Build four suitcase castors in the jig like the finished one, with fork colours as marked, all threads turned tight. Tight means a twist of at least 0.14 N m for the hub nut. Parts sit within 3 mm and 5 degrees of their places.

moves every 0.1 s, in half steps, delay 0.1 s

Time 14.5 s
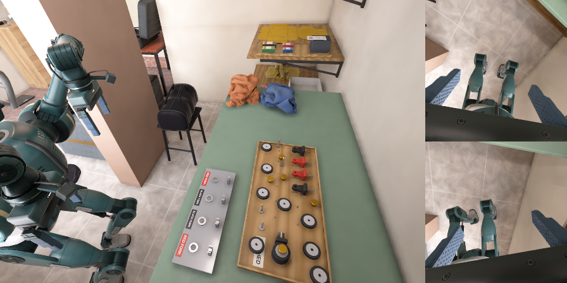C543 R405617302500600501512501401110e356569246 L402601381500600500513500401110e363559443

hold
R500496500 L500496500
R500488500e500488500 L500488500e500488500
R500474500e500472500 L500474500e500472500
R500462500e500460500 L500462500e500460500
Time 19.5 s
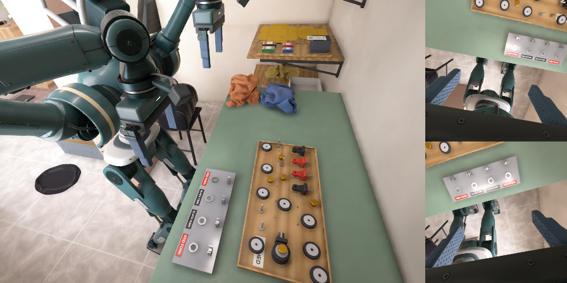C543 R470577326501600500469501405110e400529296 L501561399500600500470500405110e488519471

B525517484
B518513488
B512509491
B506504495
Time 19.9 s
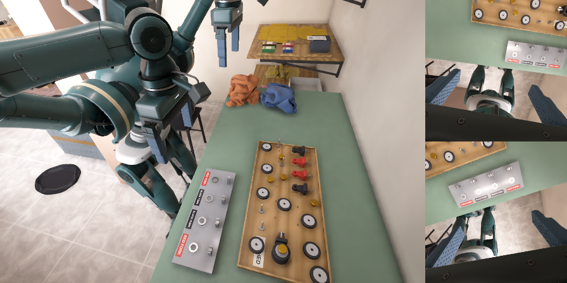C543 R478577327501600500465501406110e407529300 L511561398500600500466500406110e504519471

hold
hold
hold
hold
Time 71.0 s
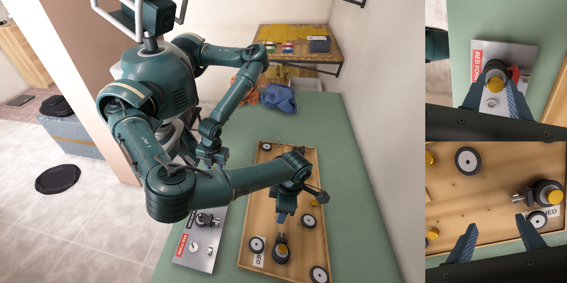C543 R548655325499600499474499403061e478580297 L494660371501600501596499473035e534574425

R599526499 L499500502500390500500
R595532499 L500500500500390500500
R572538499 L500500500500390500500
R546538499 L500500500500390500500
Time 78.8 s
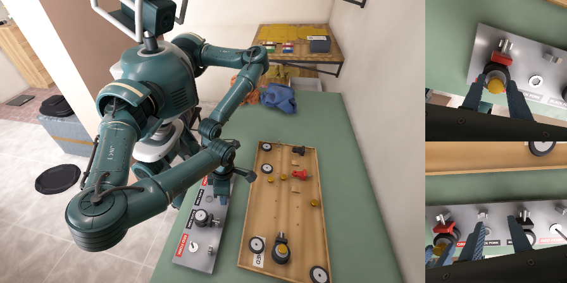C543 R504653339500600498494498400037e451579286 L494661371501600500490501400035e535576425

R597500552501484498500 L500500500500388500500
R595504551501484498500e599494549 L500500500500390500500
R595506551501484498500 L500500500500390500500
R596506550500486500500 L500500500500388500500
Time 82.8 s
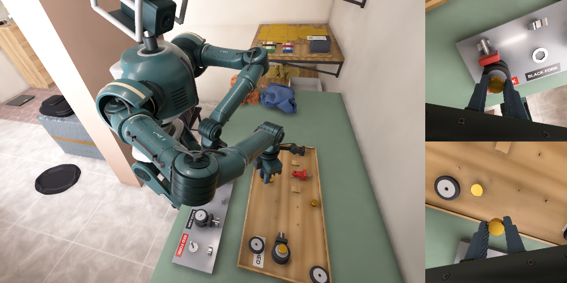C543 R536656357501600499531498405025e489581305 L494661371501600501419501441025e535577426

R405488449 L501500498500612500500
R405490449 L500500500500610500500
R402496450 L500502500498598499500
R405496449 L500500500498580499500
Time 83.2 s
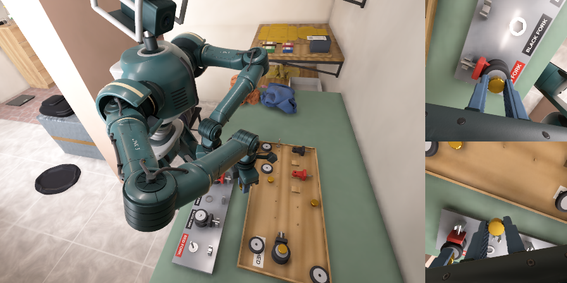C543 R516654346501600499532499405025e471578293 L494661371501600501401501515025e535577426

R403498448 L500500500500548500500
R405502449499498502500
R404504450 L500500500500504500500
R408508452
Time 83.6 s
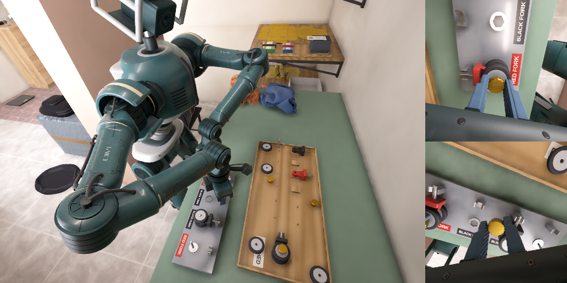C543 R496654335500600499533499405025e447579285 L494661371501600501410501543025e535578426

R424510461
R443514471
R471510483
hold
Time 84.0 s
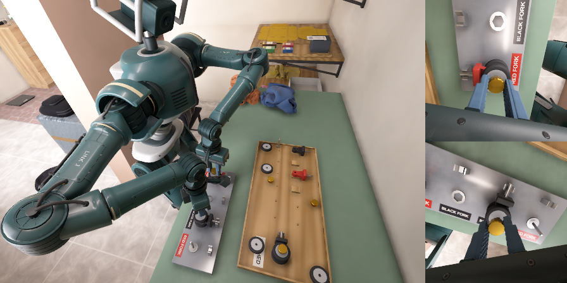C543 R481656328500600499533499405025e423583285 L494661371501600501410501543025e535578426

hold
hold
R502508501
R503518499
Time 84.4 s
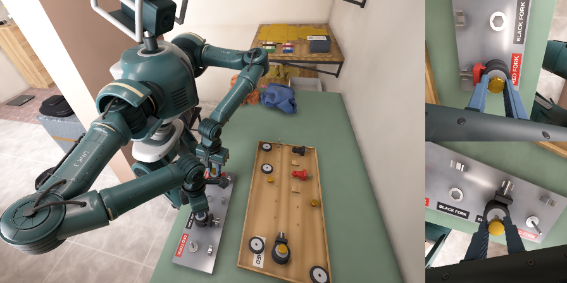C543 R481656327500600499533499406025e422583285 L494661371501600501410501543025e535578426

R503520499
R502514501
R502508501
R500504500501504498500 L500500500500498500510
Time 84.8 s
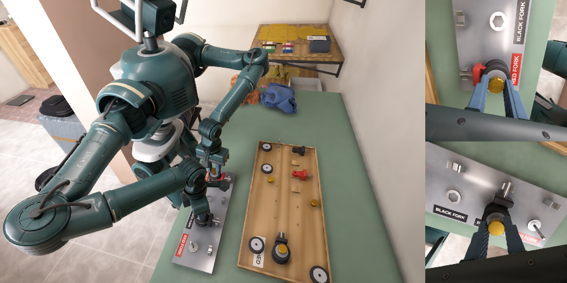C543 R482660327499600499533499405025e423584285 L494661371501600501410501543025e535578426

R500502500501526498500 L500500500500484500500
R500502500500554500500 L501500498500466500500
R500502500500582500500 L501500498500434500500
R500502500500600500500 L500500500500406500500e496492495
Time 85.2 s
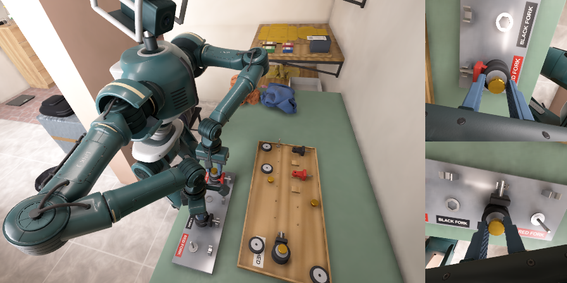C543 R482660327500600499508499400025e423584285 L494661371501600501404501528035e535578426

R500502500500610500500e501500498 L498500499500392500500
R502502501502612501500 L500500500500390500500
R502502501502610501500 L500500500500388500500
R501502503501610498500 L499502502500388500500
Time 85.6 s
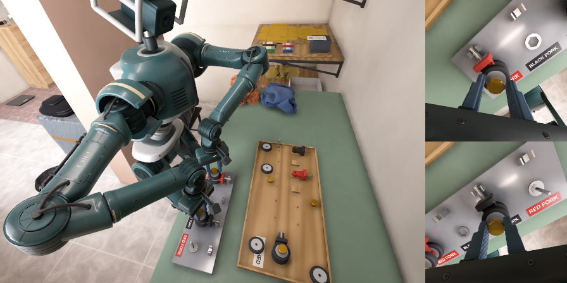C543 R482660327499600499436498423025e423584285 L494661371501600500411501453035e535576425

R501502503501610498500 L500500500500390500500
R501502503501610498500 L500500500500390500500
R502502501501610498500 L500500500500390500500
R504502502501610498500 L500500500500390500500
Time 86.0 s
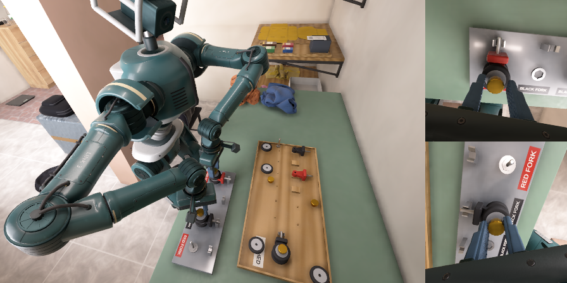C543 R481660327499600498400499501025e423584285 L493661371501600500481501402035e534576425

R504502502501610498500 L500500500500388500500
R504502502501610498500 L502500501500388500500
R502502501501612498500e499496497 L502500501500390500500
R502502501499610497500 L500500500500390500500
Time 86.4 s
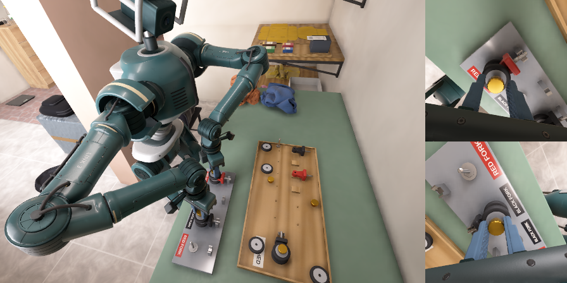C543 R482660327499600499423500564025e423585285 L494661371501600501548500412035e534576425

R502502501500610500500 L500500500500388500500
R502502501500610500500 L500500500500388500500
R502502501501612498500 L500500500500390500500
R502502501501610498500 L500500500500390500500
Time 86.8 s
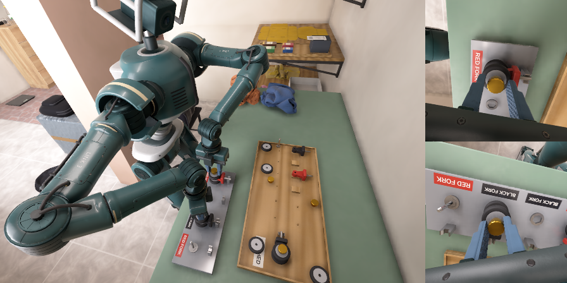C543 R482660327499600499492501600025e423584285 L494661371501600501596499473035e534575425

R502502501501610498500 L500500500500390500500e498492499
R502502501500610500500 L501500498500388500500
R502502501500610500500e504498497 L500500500500388500500
R502502501501610498500 L500500500500390500500
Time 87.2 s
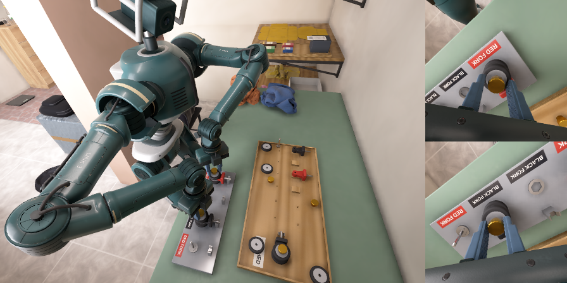C543 R482660327499600499565502576025e423585285 L494661371501600500587499550035e534574425

R502502501501612498500 L500500500500402500500
R502502501501612498500 L501500498500420500500
R504502502501610498500 L501500498500452500500
R504500502501608498500 L500500500
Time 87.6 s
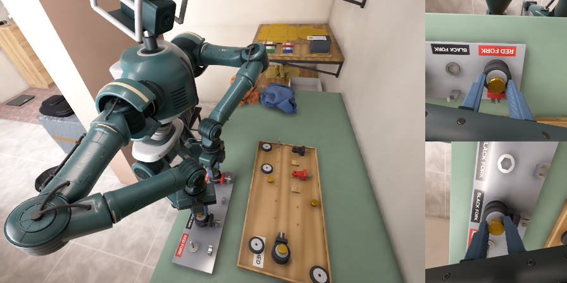C543 R481660327499600499600501507025e423584285 L494661371501600500540499592035e534574425

R504500502501598498500
R502500501501582498500
R502500501501548498500
R502500501501518498500
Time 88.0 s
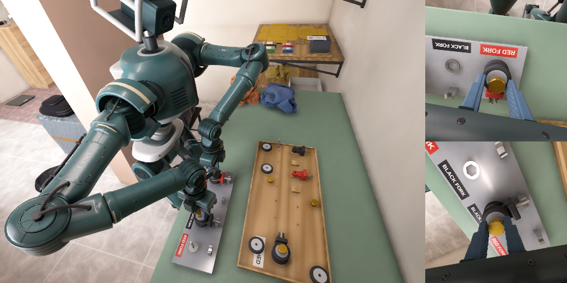C543 R481660327499600499584500446025e423585285 L494661371501600500537499593035e534574424

hold
hold
R502502501500484500510 L502500501500514500477
R503502499500464500500 L502500501500536500500
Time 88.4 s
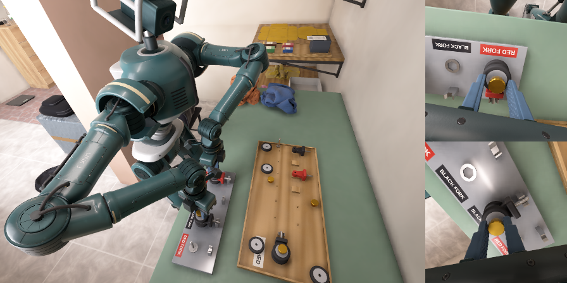C543 R482660327500600499585500447031e423585285 L494661371501600500540499592033e534574425

R501500498500432500500 L500500500500568500500
R498498499501404498500 L498500499500594500500
R497500501501390498500 L500500500500606500500
R500500500500388500500 L500500500500610500500
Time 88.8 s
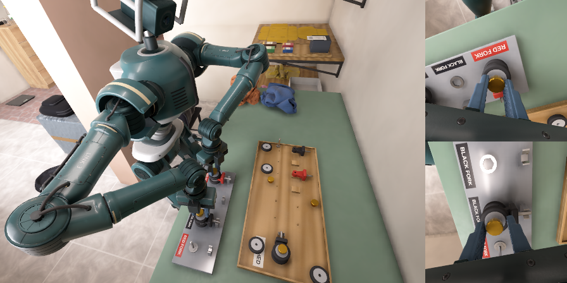C543 R482660327500600499600500505035e422585285 L494661371501600500585499553024e534575425

R500500500500388500500 L500500500500612500500
R500500500500386500500 L500500500500612500500
R500500500500386500500 L500500500500610500500
R500500500500386500500 L500500500500610500500
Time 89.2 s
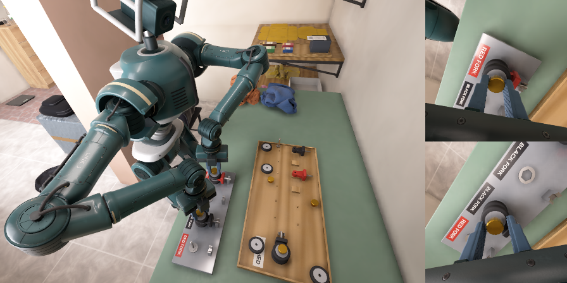C543 R482660327500600499573500569035e422585285 L494661371501600500599499486024e534575425

R500500500500388500500 L502500501500610500500
R498500499500388500500 L502502501500612500500
R500500500500386500500 L502502501500612500500e500498500
R500500500500386500500 L502502501500612500500
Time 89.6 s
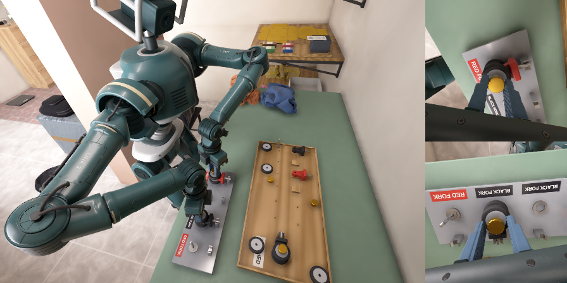C543 R482660327500600499491501600035e422585285 L493661371501600500552500414024e535576425

R500500500502386501500 L503502499500610500500
R500500500502386501500 L503502499500610500500
R500500500500388500500 L503502499498612499500
R500500500500388500500 L501502498498612499500
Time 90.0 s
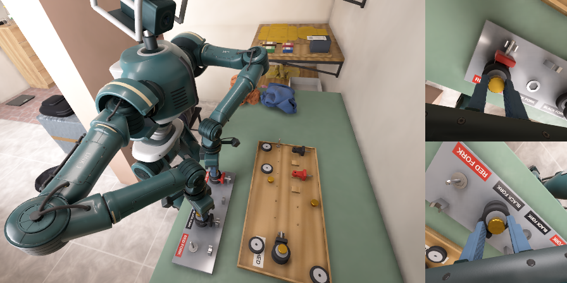C543 R482660327500600500428500569035e422585285 L493661371500600501485501401024e535577425

R500500500500386500500 L501502498498610499500
R500500500500386500500 L501502498498610499500
R500500500500386500500 L501502498498612499500
R500500500502388501500 L501502498498612499500
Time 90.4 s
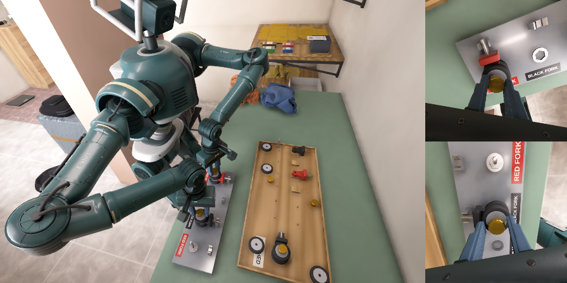C543 R481660327500600499401500485035e422586285 L494661371501600501414501450024e535577426

R500500500502388501500 L501502498498610499500
R501500498500386500500 L501502498500608500500
R500500500501386498500e501490498 L501502498500598500500e497502501
R498500499500390500500 L499502497500580500510
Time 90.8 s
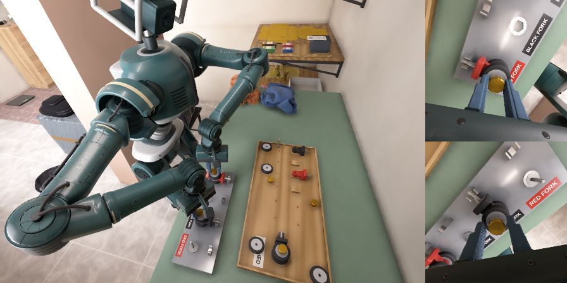C543 R481660327500600499442500418035e422585285 L494661371501600501403501523024e535578426

R501498498500402500500 L499502497498534499500
R498500499500420500477 L498500499500484500500e498492499
R500500500500466500500e501502498 L500498500500436500500
R500500500500516500500 L500500500500406500500
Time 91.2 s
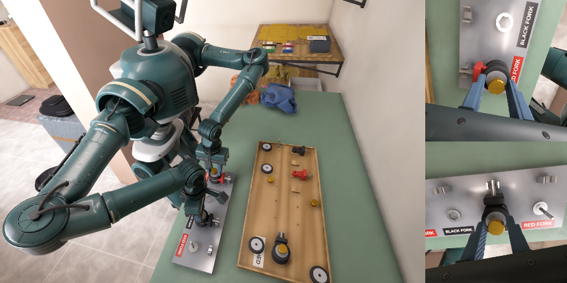C543 R481660327500600499492499400028e422585285 L494661371501600501404501527034e535577425

R500500500500564500500 L500500500500392500500
R500500500500596500500 L500502500500390500500
R500500500500610500500 L500500500500390500500
R500500500500614500500 L500500500500390500500
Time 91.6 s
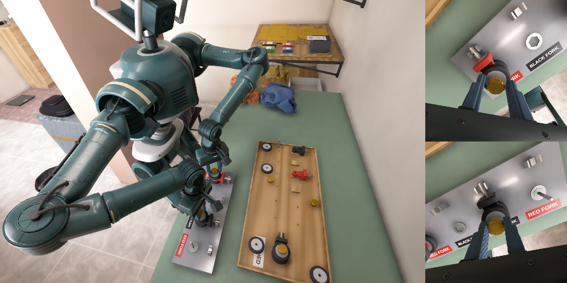C543 R481660327500600499446499416025e422585285 L494661371501600501412501453034e535577425

R500500500500614500500 L500500500500390500500
R500500500500614500500 L500500500500388500500
R500500500500614500500 L500500500500388500500
R500500500500614500500 L500500500500390500500
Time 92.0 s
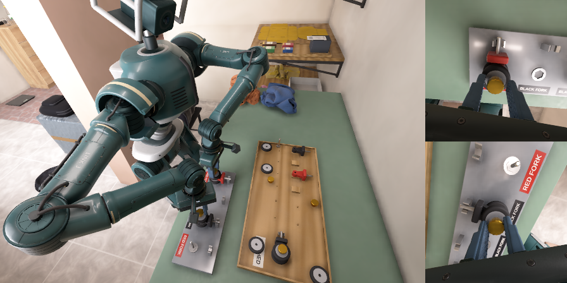C543 R481660327500600499402500482025e422585285 L494661371501600501471501404034e535577425

R500500500500614500500 L500500500501390498500
R500500500500612500500 L500500500501388498500
R502500501500612500500 L500498500500388500500
R502500501498614499500e505494498 L502498501500390500500e500500504
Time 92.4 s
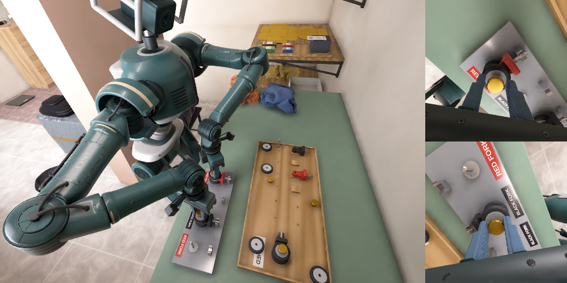C543 R481660327500600500419500558025e422585286 L494661371501600501548500412034e534576425

R502500501498614499500 L500500500500390500500e498490499
R500500500500614500500 L500502500500388500500
R500500500500614500500 L500500500500390500500
R500500500500614500500 L500498500500390500500
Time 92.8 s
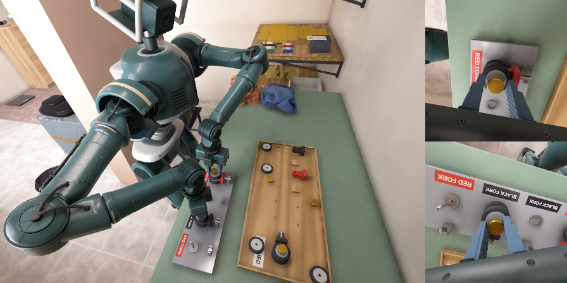C543 R481661327500600500497500600025e422585285 L494661371501600501598499482034e534575425

R500500500500612500500 L500500500500390500500
R500500500500612500500 L500500500500388500500
R500500500500612500500e505496498 L500500500500388500500
R500500500500614500500 L500500500501392498500
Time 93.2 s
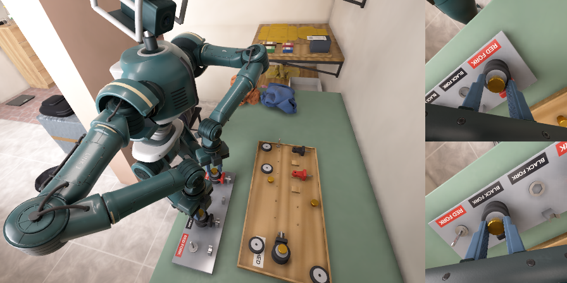C543 R481661327500600500562500578025e422585286 L494661371501600500587499549034e534575425

R500500500500614500500 L500500500501404498500
R500500500500614500500 L500500500500420500500
R500500500500614500500 L500500500500450500500
R500500500500610500500
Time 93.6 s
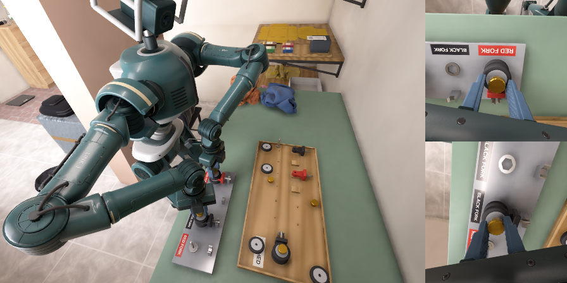C543 R481661327500600499600500508025e422585285 L494661371501600500540499592034e534574424

R500500500500598500500
R500500500500582500500
R502500501500550500500
hold
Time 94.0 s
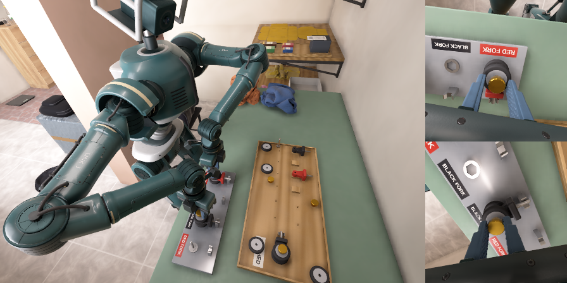C543 R481661327500600499584499446025e422585285 L494661371501600501537499593034e534574424

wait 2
R500500500
R500500500500498500510 L500500500500502500477
R500500500500486500500 L500500500500516500500
R500500500500466500500 L500500500500534500500
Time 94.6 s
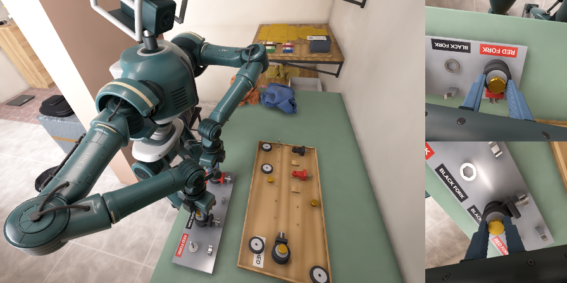C543 R481661327500600499583500444027e422585285 L494661371501600501538499593030e534574424

R500500500500432500500 L500500500499566502500
R500500500500404500500 L500500500499594502500
R500500500502390501500 L500500500500608500500
R500500500502388501500 L500500500500610500500
